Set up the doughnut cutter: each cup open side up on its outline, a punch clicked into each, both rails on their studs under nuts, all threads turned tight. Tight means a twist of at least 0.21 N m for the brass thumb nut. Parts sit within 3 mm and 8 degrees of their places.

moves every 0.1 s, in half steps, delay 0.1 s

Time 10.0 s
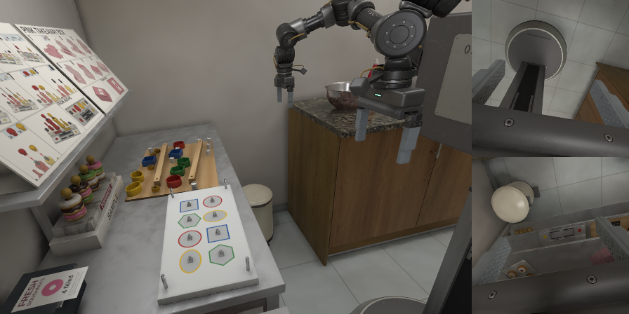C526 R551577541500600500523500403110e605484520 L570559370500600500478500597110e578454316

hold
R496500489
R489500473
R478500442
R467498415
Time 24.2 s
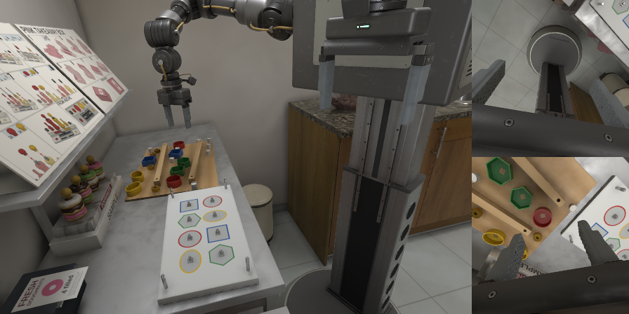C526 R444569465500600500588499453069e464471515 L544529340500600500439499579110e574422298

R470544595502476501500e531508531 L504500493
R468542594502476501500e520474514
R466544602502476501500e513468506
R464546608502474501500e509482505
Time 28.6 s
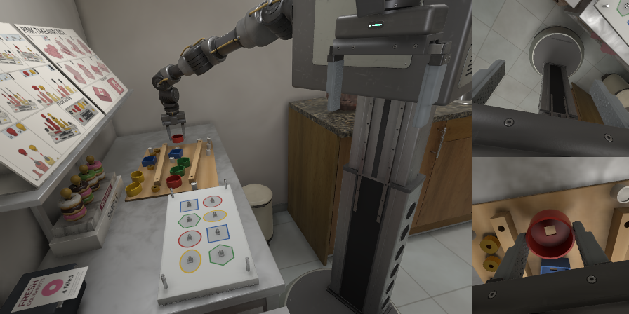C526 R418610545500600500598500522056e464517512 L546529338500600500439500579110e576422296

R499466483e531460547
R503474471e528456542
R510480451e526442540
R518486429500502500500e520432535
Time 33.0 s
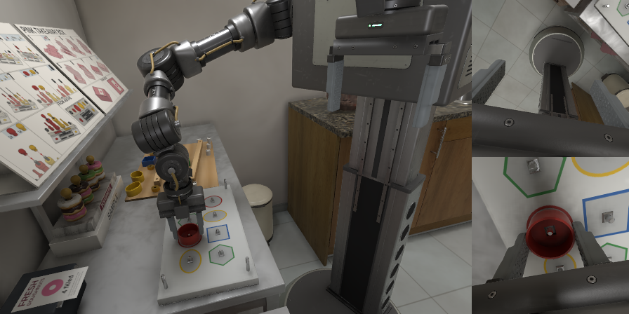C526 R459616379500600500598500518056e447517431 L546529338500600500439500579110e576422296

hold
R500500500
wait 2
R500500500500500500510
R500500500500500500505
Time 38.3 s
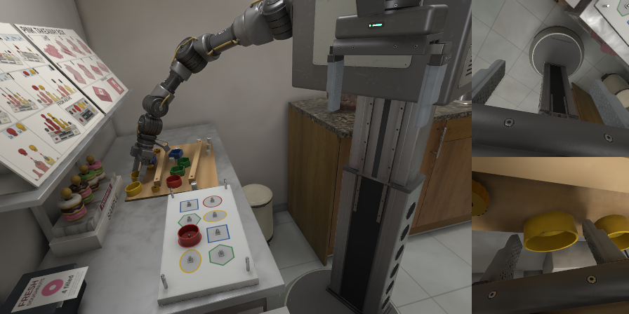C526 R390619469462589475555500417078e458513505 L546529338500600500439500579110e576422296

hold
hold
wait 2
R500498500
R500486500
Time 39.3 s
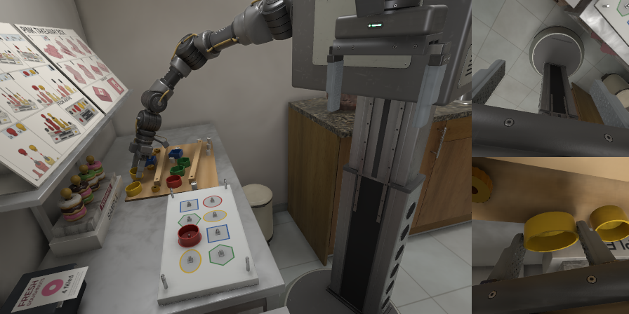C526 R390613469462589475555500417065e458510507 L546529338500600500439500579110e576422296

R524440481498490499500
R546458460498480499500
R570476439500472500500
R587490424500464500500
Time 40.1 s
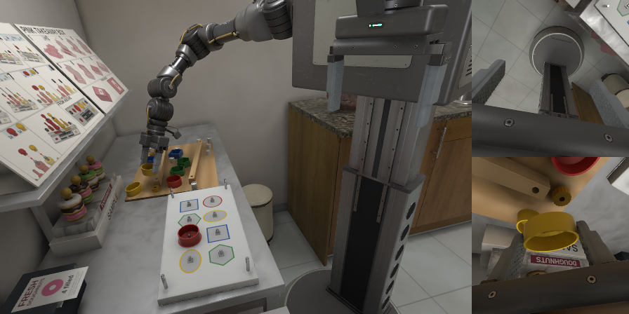C526 R414602449472589464580500440065e463502515 L546529338500600500439500579110e576422296

R599500416500460500500
R599498416500460500500
R599500419500462500500
R599500419500462500500
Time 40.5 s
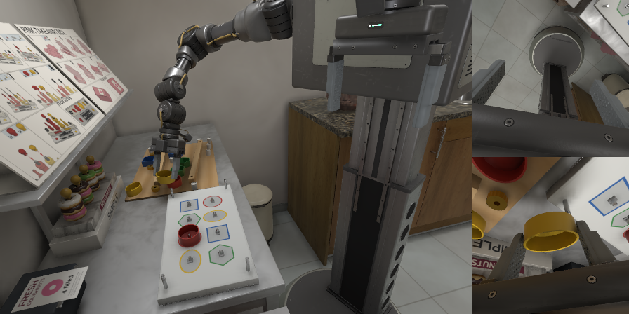C526 R433602433483589458593500462065e460503512 L546529338500600500439500579110e576422296

R599500419500460500500
R599500419500460497500
R599500419500460497500
R599500419500460500500e469528432
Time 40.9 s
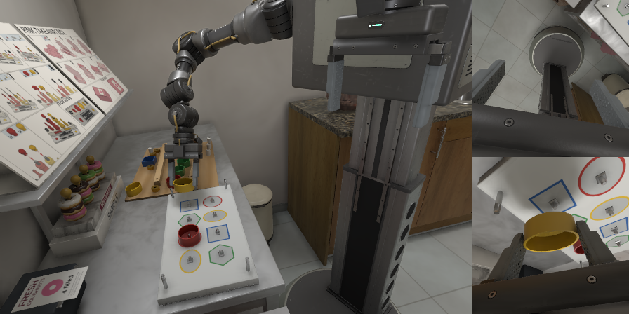C526 R452602418494589455599500488065e456508505 L546529338500600500439500579110e576422296

R598502421500462500500e468528423
R586512431500466500500e474532426
R570524444500472500500e483536433
R545532465500482500500
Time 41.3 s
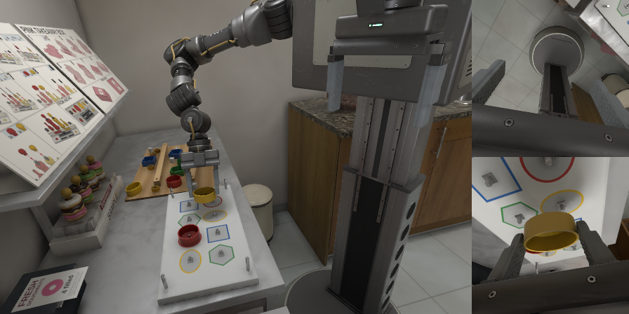C526 R470604404505589455599500512065e451514492 L546529338500600500439500579110e576422296

R520530483500492500500
R505520497
R503510500
hold
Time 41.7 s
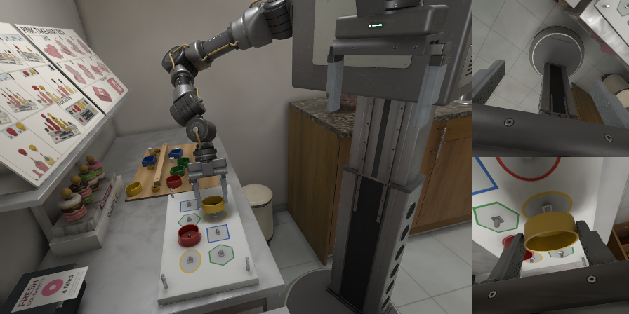C526 R474609400508589456598500518065e450519485 L546529338500600500439500579110e576422296

hold
R500498500
hold
hold
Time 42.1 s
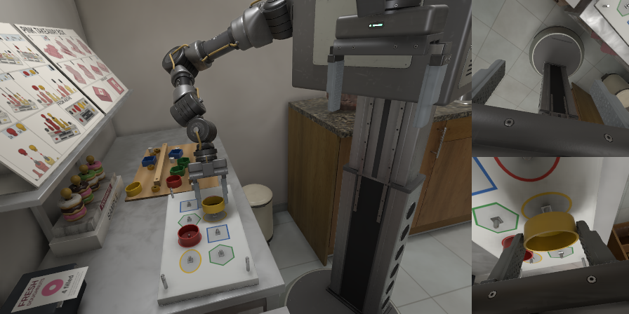C526 R474609400508589456598500517065e450519485 L546529338500600500439500579110e576422296

hold
R500498500
hold
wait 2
R499510502500496500500
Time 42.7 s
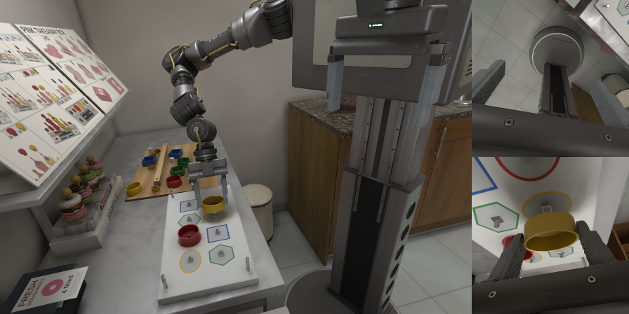C526 R474609400508589455598500517065e450519485 L546529338500600500439500579110e576422296

R499522504500494500500
R500532503500494500500
R502532501
R500526500
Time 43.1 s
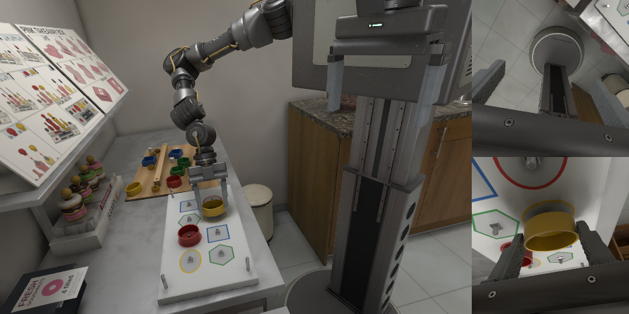C526 R474613401509589456598500521065e450521485 L546529338500600500439500579110e576422296

R500518500
R500508500
hold
hold
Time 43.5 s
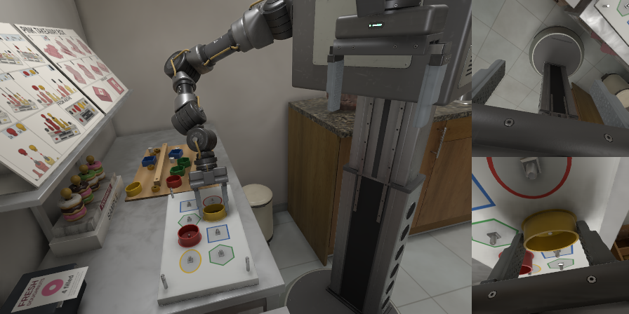C526 R474616401509589456598500521065e451523484 L546529338500600500439500579110e576422296

R500500500500500500510
R500500500500500500505
hold
hold
hold
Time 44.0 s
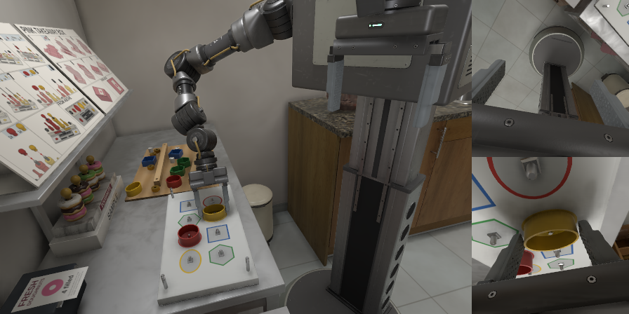C526 R474616401509589456598500521070e451523484 L546529338500600500439500579110e576422296

R502490501
R502478501
R500460500
R497448503
R488452521504502501500
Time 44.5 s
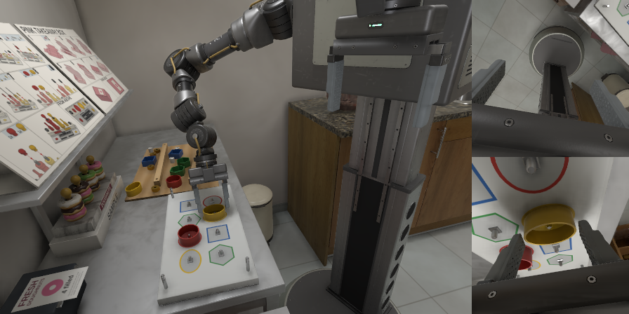C526 R474612401509589456598500521070e451521485 L546529338500600500439500579110e576422296

R474466543509504502497
R457482573514506502500e504456545
R444494594517508501500e509452557
R437500606519508503500
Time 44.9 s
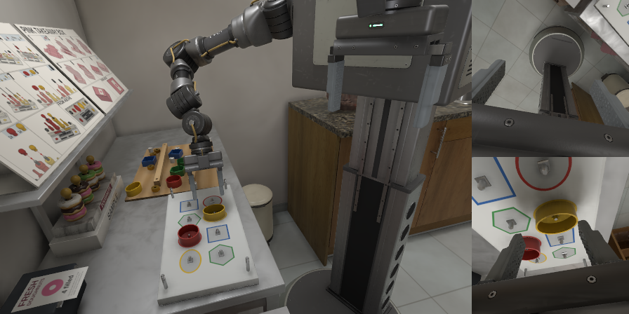C526 R470605408507591460598500519067e451514491 L546529338500600500439500579110e576422296

R437502609519508503500
R437502609520510504500
R437500609522510502500
R437500609522510502500
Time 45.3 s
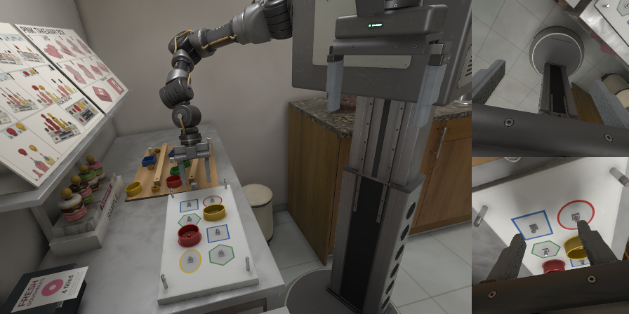C526 R458605429504595471599500513067e454507502 L546529338500600500439500579110e576422296

R437502609520510501500
R437502609520510501500
R438502608520510501500
R438502608520508501500
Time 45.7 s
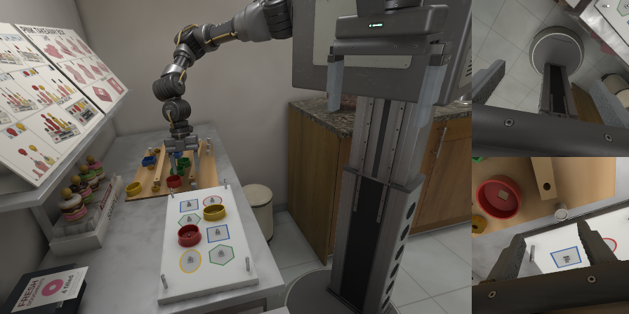C526 R446606449501599483600500506067e459502510 L546529338500600500439500579110e576422296

R440504606520508501500
R447516591517508501500e502492504
R458528575514508502500
R474534543510504501500
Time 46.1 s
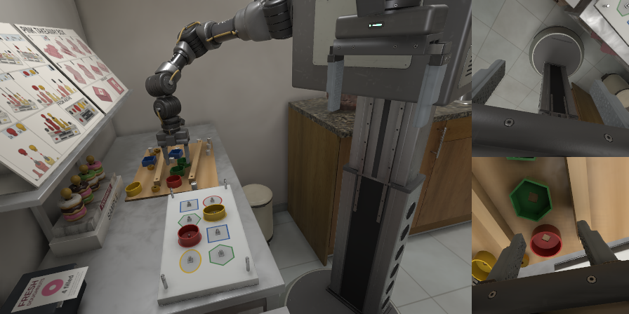C526 R434607469501600496600499500067e461500513 L546529338500600500439500579110e576422296

R488532521
R498522506
hold
R500500500
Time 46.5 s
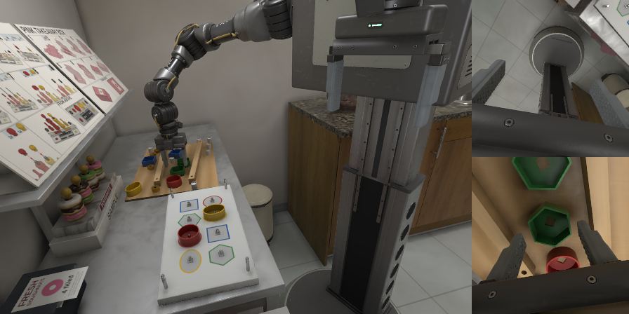C526 R431613475501600500600499499067e459502511 L546529338500600500439500579110e576422296

hold
hold
R498514499
R498526499
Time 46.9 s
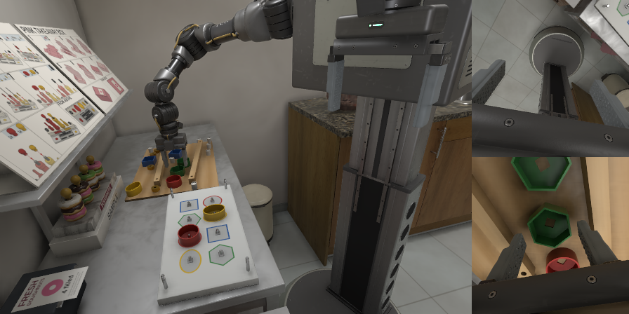C526 R431613476500600500600500499067e459502511 L546529338500600500439500579110e576422296

R500534500
R500530500
R500520500
hold
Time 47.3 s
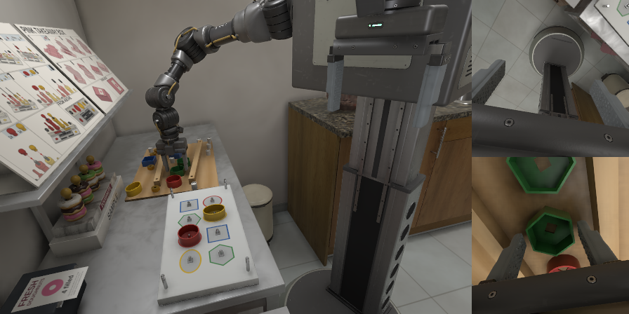C526 R430618475500600500600500499067e458505509 L546529338500600500439500579110e576422296

hold
R503498500500500500483
hold
R500500500
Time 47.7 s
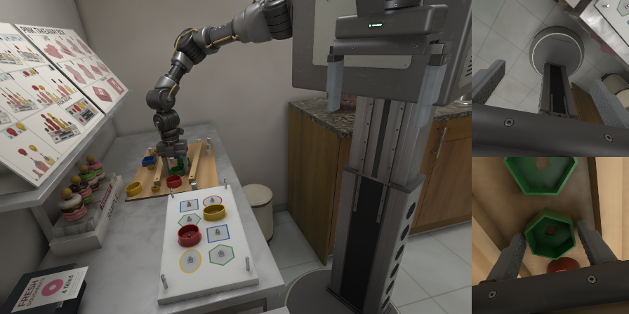C526 R430619475500600500600500499067e458506508 L546529338500600500439500579110e576422296

hold
R500498500
R500488500
R500474500
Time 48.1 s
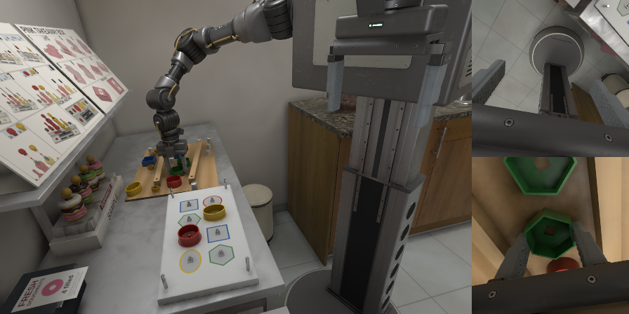C526 R431619475500600500600500499054e458506508 L546529338500600500439500579110e576422296

R500452500
R503438497
R504434485500496500500
R509442471500492500500
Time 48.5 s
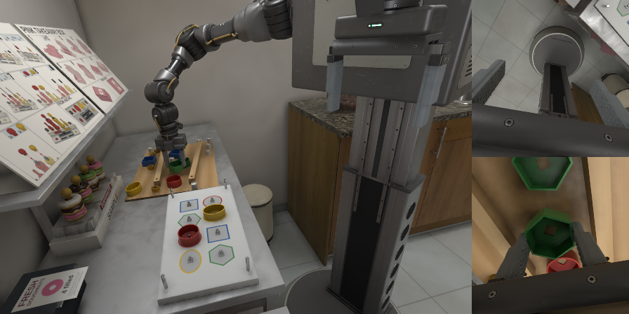C526 R430612475500600500600500499054e460502512 L546529338500600500439500579110e576422296

R519460443500484500500
R527476415500478500500
R533490392500472500500e461510441
R537496382500470500500e455512429
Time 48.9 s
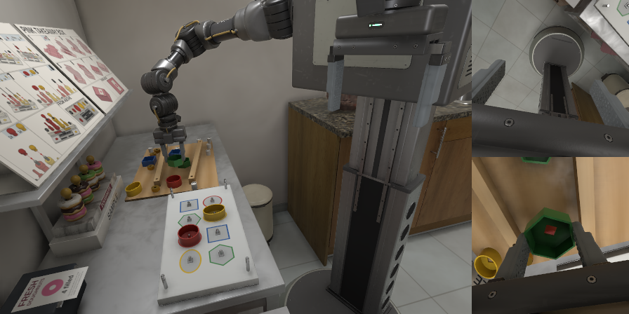C526 R434603466500600500600500508054e459500510 L546529338500600500439500579110e576422296

R538500380501470498500e453516416
R538500383500470500500e458522413
R538500383500468500500e459516406
R538500383500468500500
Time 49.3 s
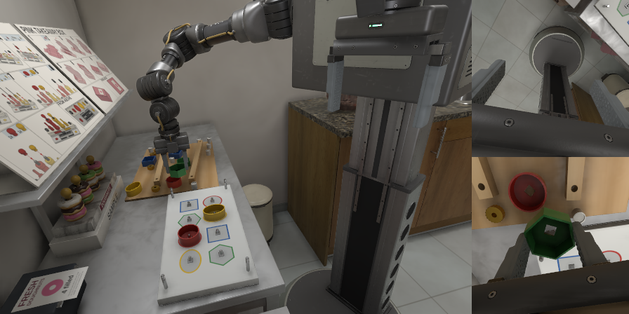C526 R441603444500600500596500527054e450503495 L546529338500600500439500579110e576423296

R539500382500468500500
R538500383500470500500
R538500383500470500500
R536502386498470499500
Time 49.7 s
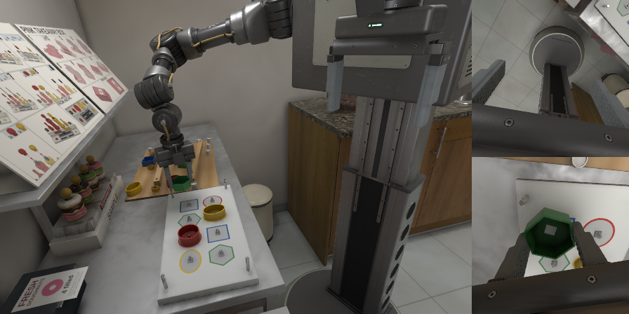C526 R448603421500600500588500547054e444506475 L546529338500600500439500579110e576422296

R532512399498472499500
R527524418500478500500
R518532447500486500500e505520439
R509532474e506518465
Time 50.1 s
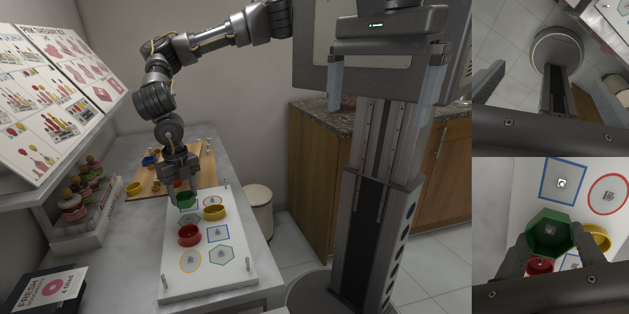C526 R454605401500600500578500562054e442510455 L546529338500600500439500579110e576422296

R501520493e503508487
hold
hold
R502500501
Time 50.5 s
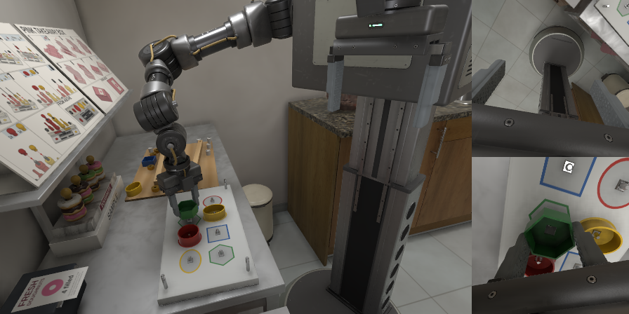C526 R455609398500600500577500564054e443512450 L546529338500600500439500579110e576422296

hold
hold
hold
hold
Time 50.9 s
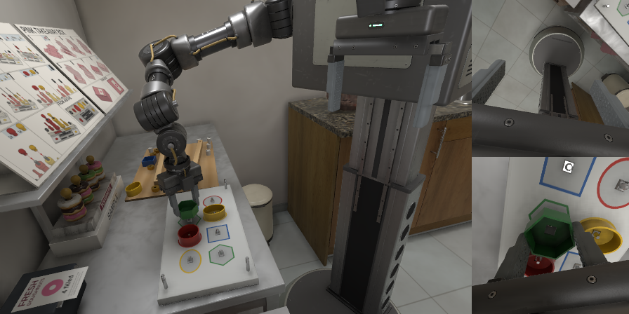C526 R455609398500600500577500564054e443512451 L546529338500600500439500579110e576422296

R502500501
hold
R501500498
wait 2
R500510500500498500500
